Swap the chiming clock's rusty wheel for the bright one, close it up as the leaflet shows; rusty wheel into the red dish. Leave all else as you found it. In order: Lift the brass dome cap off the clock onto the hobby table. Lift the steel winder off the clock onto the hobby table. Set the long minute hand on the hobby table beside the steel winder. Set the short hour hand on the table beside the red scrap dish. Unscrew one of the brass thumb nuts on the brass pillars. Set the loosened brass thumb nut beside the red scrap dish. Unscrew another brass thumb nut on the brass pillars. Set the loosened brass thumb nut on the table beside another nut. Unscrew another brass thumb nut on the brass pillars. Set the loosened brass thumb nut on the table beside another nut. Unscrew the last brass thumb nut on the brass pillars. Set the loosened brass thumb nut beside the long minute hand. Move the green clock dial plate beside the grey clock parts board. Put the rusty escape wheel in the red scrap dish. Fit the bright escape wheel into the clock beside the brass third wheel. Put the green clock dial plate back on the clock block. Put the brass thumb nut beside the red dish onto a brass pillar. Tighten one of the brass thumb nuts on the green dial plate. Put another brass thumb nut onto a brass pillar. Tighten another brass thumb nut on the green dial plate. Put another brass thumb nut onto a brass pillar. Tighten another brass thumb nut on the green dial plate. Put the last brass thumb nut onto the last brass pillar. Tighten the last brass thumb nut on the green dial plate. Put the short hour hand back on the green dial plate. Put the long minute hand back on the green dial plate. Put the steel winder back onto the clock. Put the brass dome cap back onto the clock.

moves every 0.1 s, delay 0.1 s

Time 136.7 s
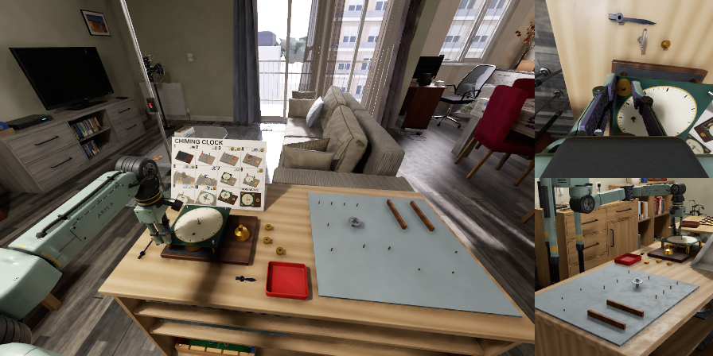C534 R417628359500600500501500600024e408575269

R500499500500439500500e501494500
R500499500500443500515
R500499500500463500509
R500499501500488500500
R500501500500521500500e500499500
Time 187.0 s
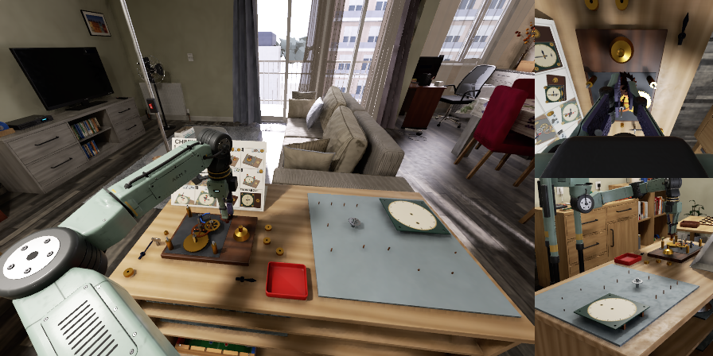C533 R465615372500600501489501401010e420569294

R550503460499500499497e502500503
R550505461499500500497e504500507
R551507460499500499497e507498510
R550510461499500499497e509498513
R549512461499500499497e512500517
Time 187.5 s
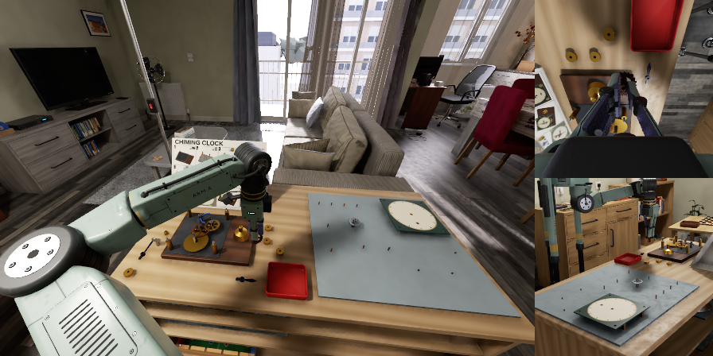C534 R492617349499600501489501401010e421569296

R544516465499500499497e513501518
R537520471500500499497
R525522481500500499497
R512520490499500499497
R503512497499500499497
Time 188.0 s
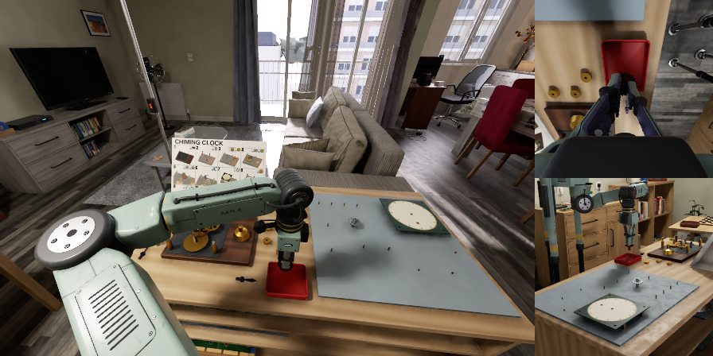C533 R512625333500600501489501401010e427569304

hold
hold
hold
R500509501500500501500
R500517501
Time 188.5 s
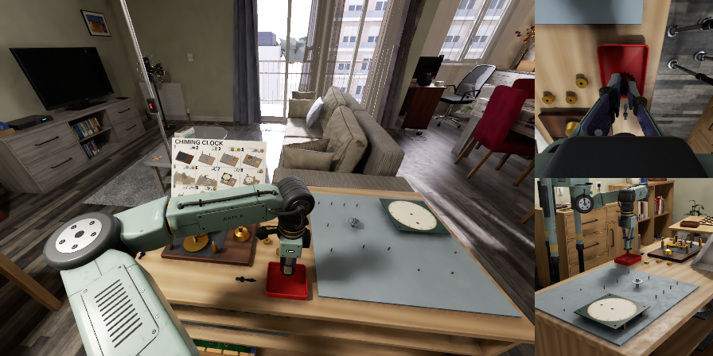C534 R513628332500600500489500401010e427571304

R500520501
R500517500
R500514500501500500497
R500511500500500500514e499503500
R500506500500500500500e500499500
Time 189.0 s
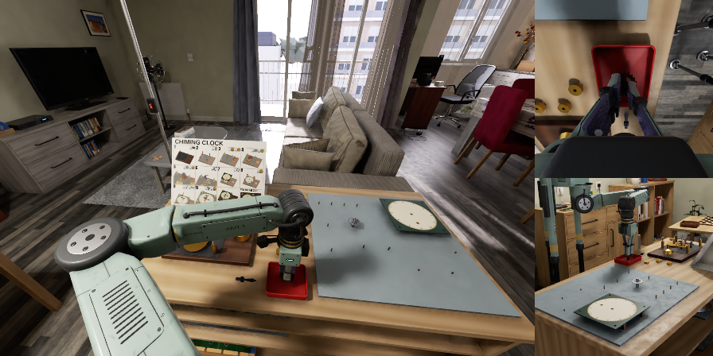C534 R513638332500600501489500401010e427576305

hold
hold
hold
hold
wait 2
R501490501
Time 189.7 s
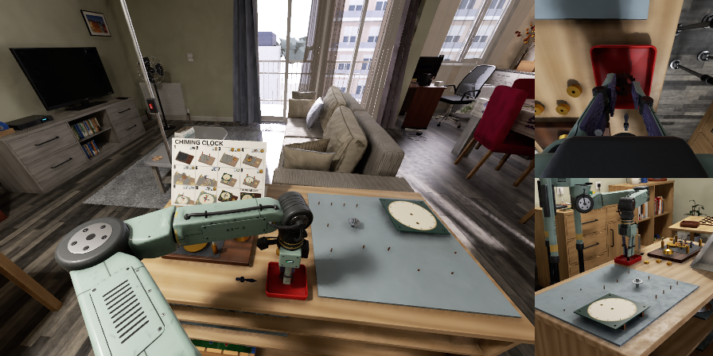C533 R513639332500600500489500401024e427576305

R504481503500500500505
R516479513
R531482524
R543485533500500500497e543488537
R548487537
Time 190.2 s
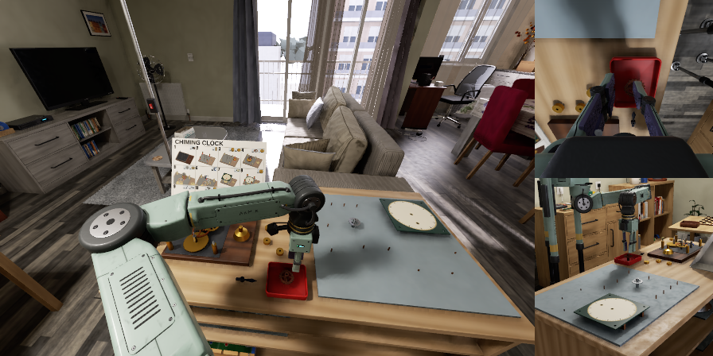C534 R522630339500600500489500401029e433572311

R549489538
R550492538e551496530
R551494539e555496527
R549495538e553498522
R549495538e556500519
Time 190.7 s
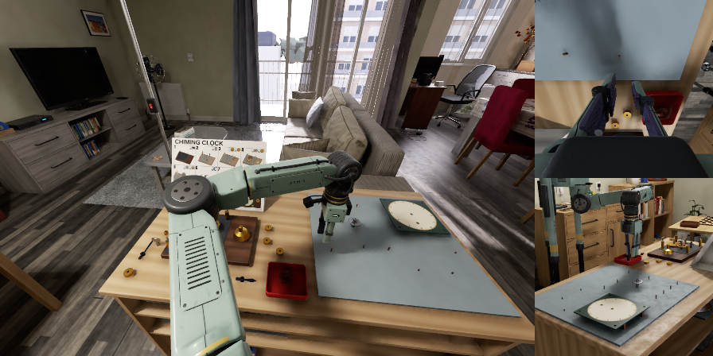C533 R548625359499600499489499401026e460569328

R549496539e558499515
R549499539e559502511
R549501539e563505508
R547504536e562505503
R541507532
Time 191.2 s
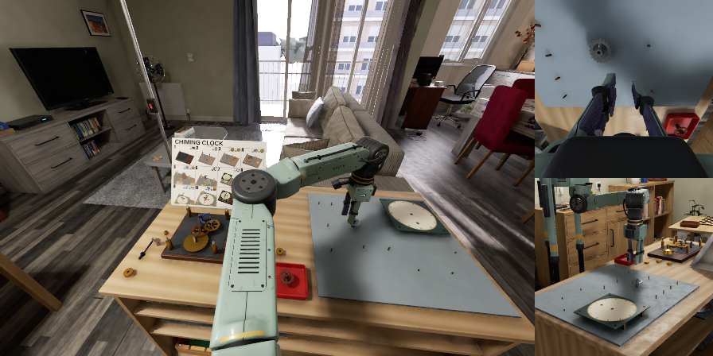C534 R574624378499600499489499401026e492570335

R526511522
R513514512
R504511506
hold
hold
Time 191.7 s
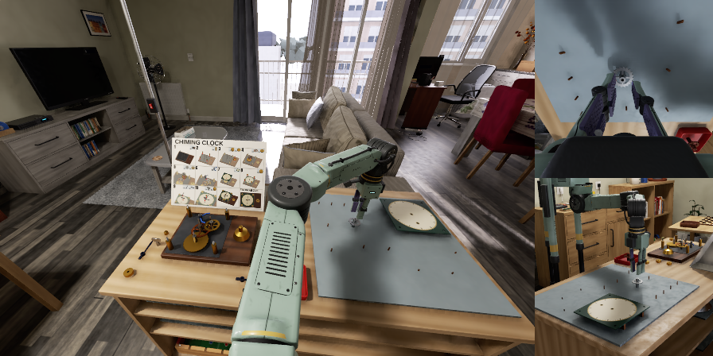C534 R584629386500600500489500401026e510573335

R499500500
R499502500
R499509501
R499518502
R499522501
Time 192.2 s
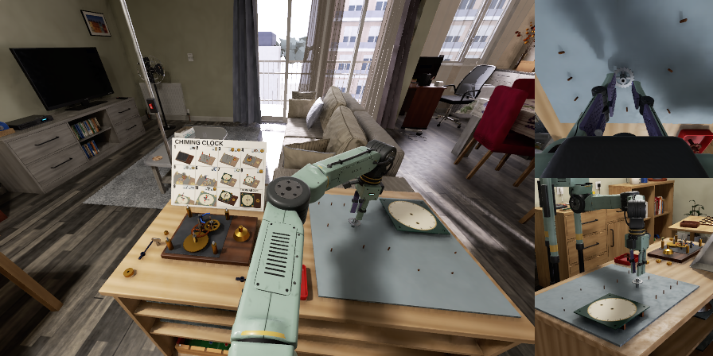C533 R584630386500600501489500401026e510574335

R499519500
R500511500
hold
hold
R500500500500500500482
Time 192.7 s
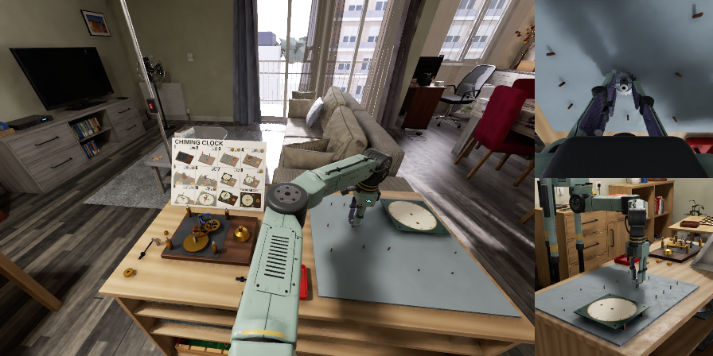C534 R584638387500600500489500401026e509578335

hold
hold
hold
hold
hold
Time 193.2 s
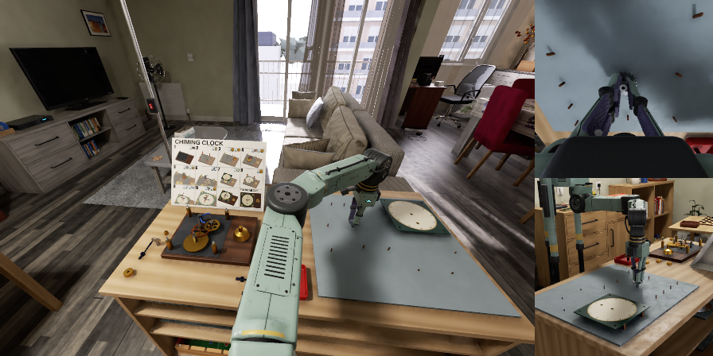C533 R584638387500600500489500401011e509578335

hold
R500500500500500500497
hold
hold
hold
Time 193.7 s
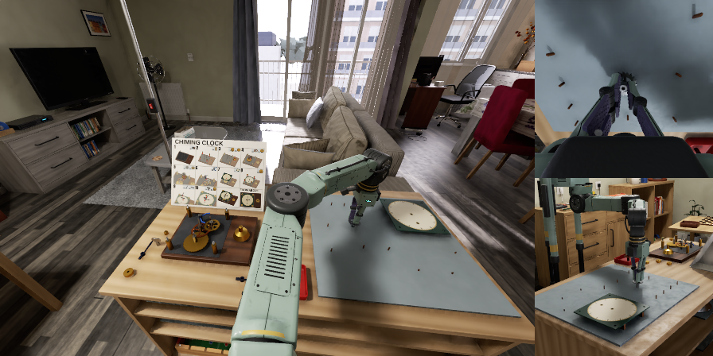C533 R584638386500600500489500401010e509578335

hold
R500490500e500491499
R497480500
R482473500
R463475501
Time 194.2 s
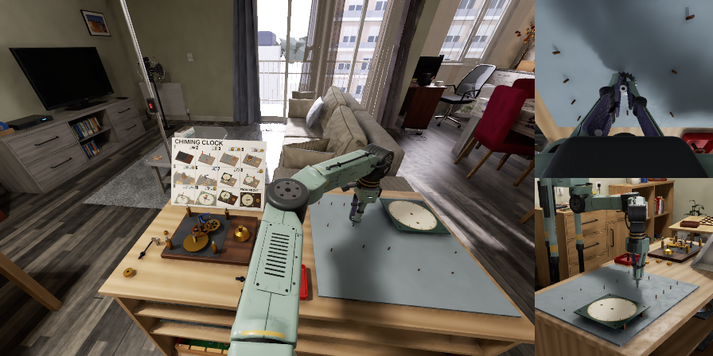C533 R583632386500600500489500401009e509575335

R448479501e448489501
R441482500e444488498
R437485500e444490495
R437487500e446493491
R436489501e448493488
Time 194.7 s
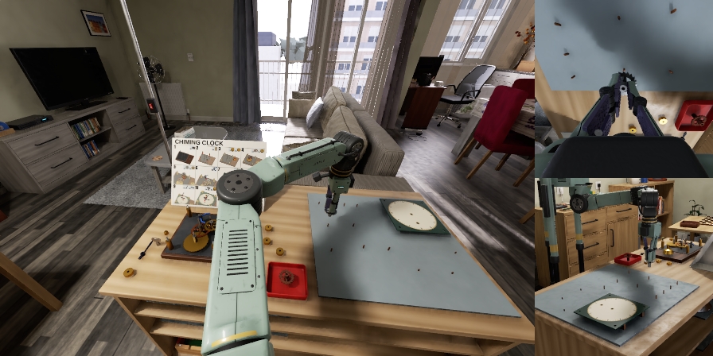C533 R558623387500600501489501401009e484569335

R436489501e450495485
R435489501e452496483
R437491500499500500500e457496482
R436492500e459496480
R436492500e461498478
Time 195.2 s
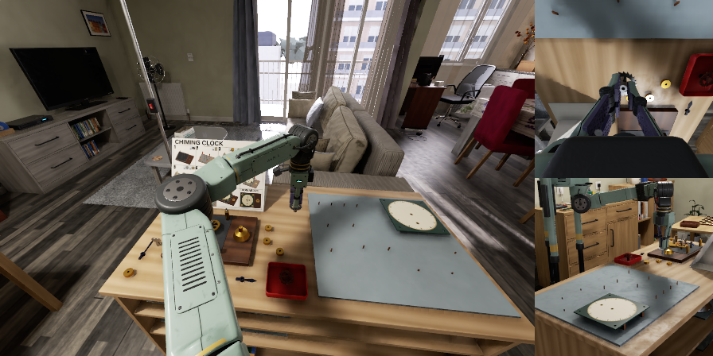C534 R522617387500600501489501401009e458567327

R435492501e464497477
R437493500e468499478
R436494500e470499477
R436495500e473500478
R435497501e475500477
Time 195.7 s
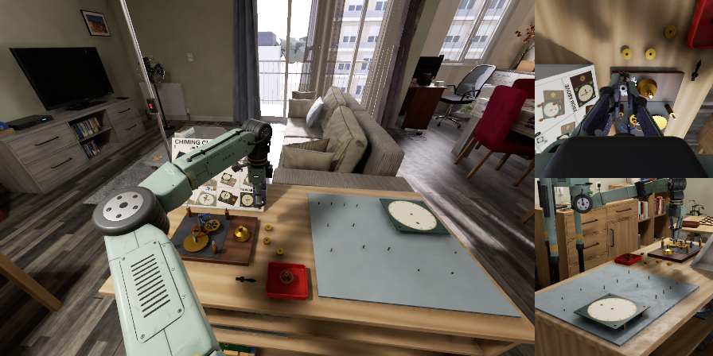C534 R488614388500600500489500401009e439566315

R436498501e478502479
R435501500e480503480
R438503500e483503481
R442509500e486505485
R451514500e489508489
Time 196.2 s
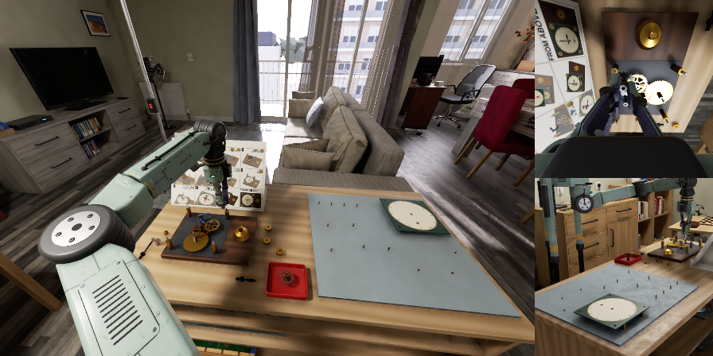C533 R455614388500600500489500401009e428567304

R469518500e493509494
R485519500
R497512501
hold
hold
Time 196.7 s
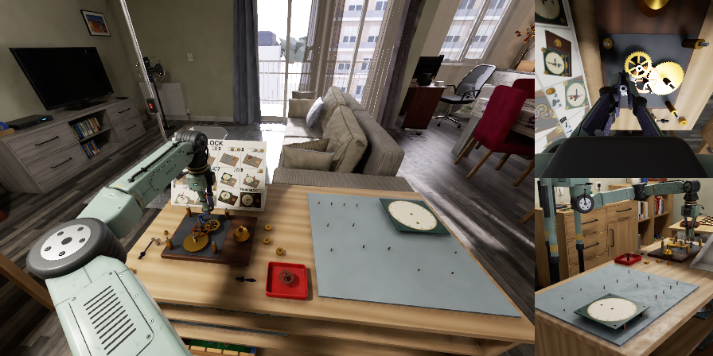C534 R444621388500600500489500401009e424571301

hold
R500501500
R500503500
R500505499
R501506499
R501506500
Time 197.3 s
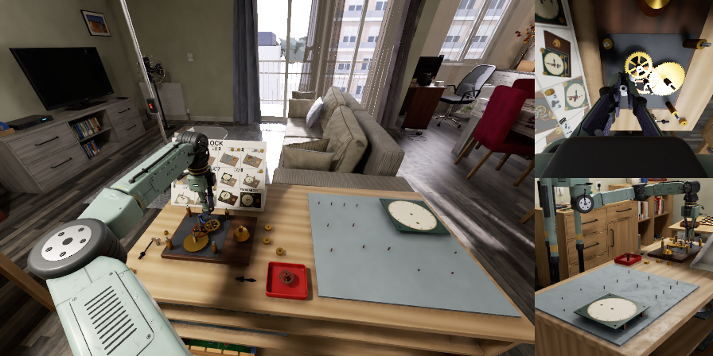C534 R444623388500600500489500401009e424572301

R500506500
R500506500
R500506500
R500505500
R500505500
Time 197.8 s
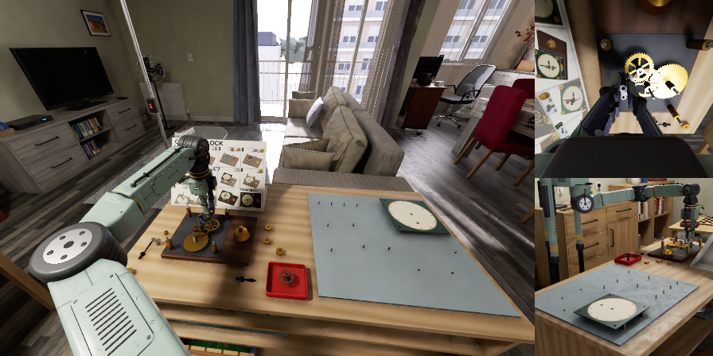C534 R444626388500600500489500401009e424574301

R500506500
R500506500
R500506500
R500505500
R500505500
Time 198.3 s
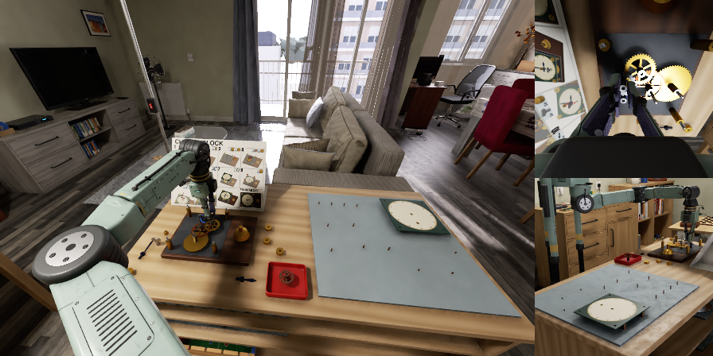C534 R444629388500600500489500401009e423576301

R500506500
R500506500
R500506500
R500506500e500498500
R500505500500500500510e500498500
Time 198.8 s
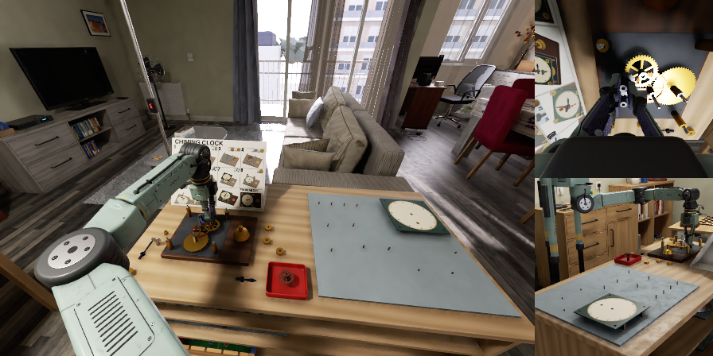C534 R444632388500600500489500401009e423577301

hold
hold
hold
hold
hold
R500490500
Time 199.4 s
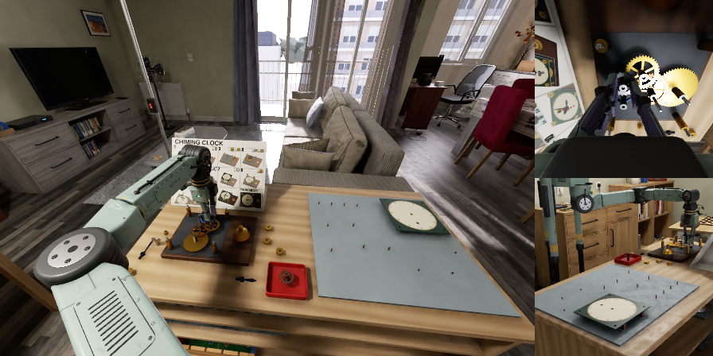C534 R444633388500600500489500401020e423577301

R502477500
R510462499
R521457497e506476503
R541469495
R558486494500500500508
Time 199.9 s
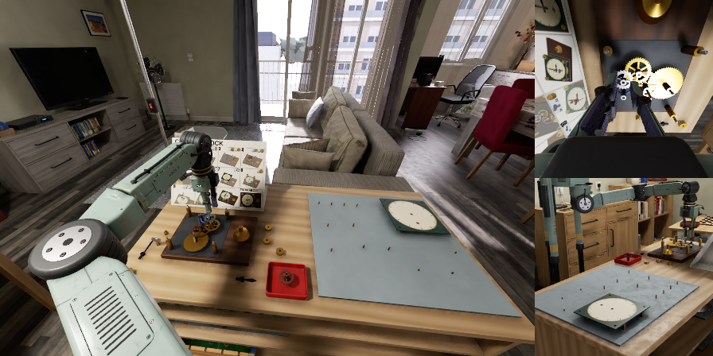C534 R448620388500600500489500401020e424570301

R567499493e513497515
R568501493499500500500e517495518
R568501492e520497521
R569501492e522499522
R567501492502500499500e522497520
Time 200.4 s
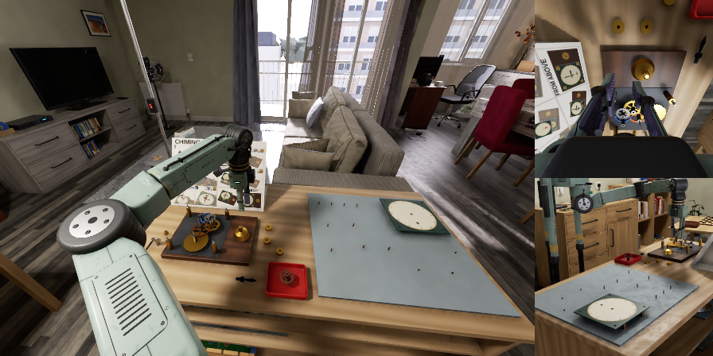C533 R477616384499600500489500401028e432567309

R566501493504500499500e524497520
R567501493506500499500e524499519
R568501493509500499500e525497518
R569501493513500498500e524497516
R567500494516500498500e525496515
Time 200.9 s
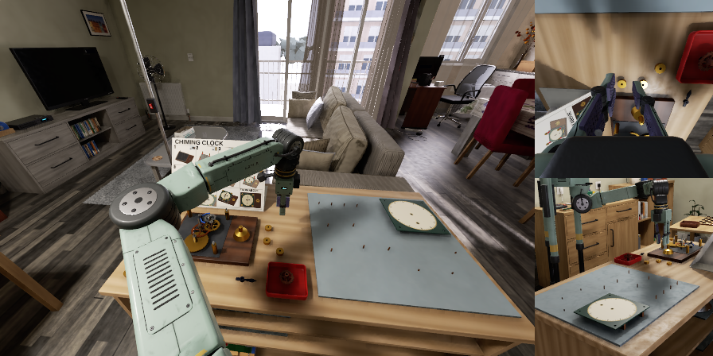C534 R512617380500600507489507401028e445566319

R567500494519500497500e529493515
R567500494520500497500e533491515
R569500494522501497500e539491516
R568500494523501497500e544493516
R567500494523500497500e550494515
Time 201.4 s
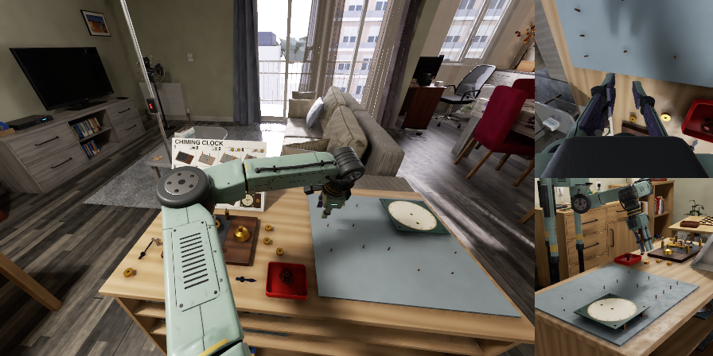C533 R551618376504591541490541409028e462562328

R567499494524500497500e557497514
R567499495524500497500e563499511
R568499494524500497500e570501507
R568498494524500497500
R567498494523501498500
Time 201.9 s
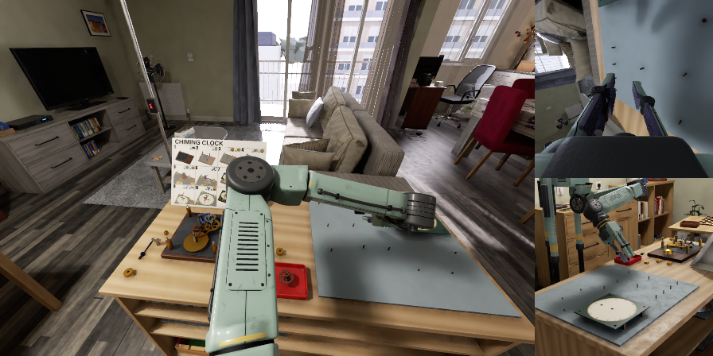C534 R587617373508567574493574434028e493560334

R566499494522500498500e573513491
R567499494521500498500e572515485
R567499494519500498500e570518479
R566501494517500498500e568521473
R559508494514500499500e559525471
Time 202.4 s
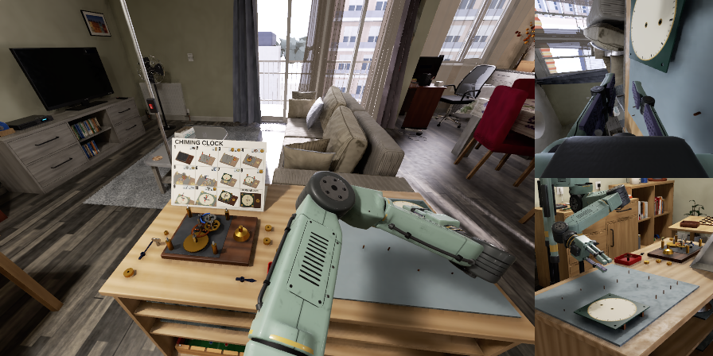C533 R622617369510535593497594465028e531568328

R549517495511501500500e549528472
R530527497507501500500
R512531500
R502533502
R499530502
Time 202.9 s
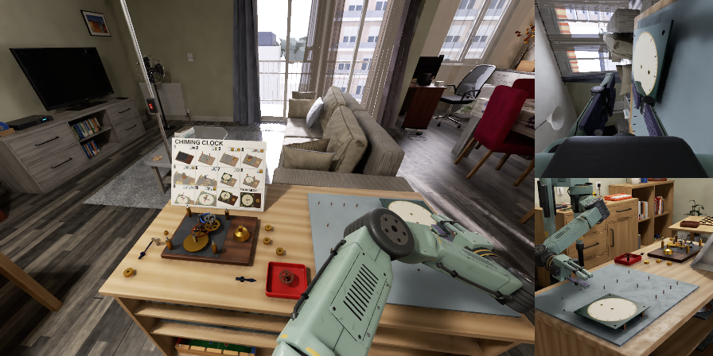C533 R643627366511520597498598481028e553581315

R500526500
R500522500e504511496
R500513500
hold
hold
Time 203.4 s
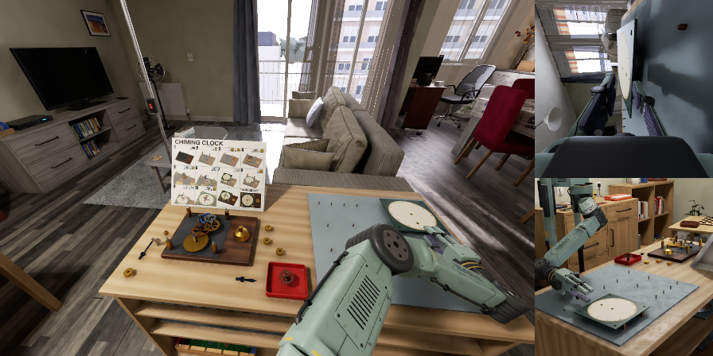C534 R643639366511519598498598481028e555589314

hold
hold
R500502505
R500504510
R500505514
R501504515
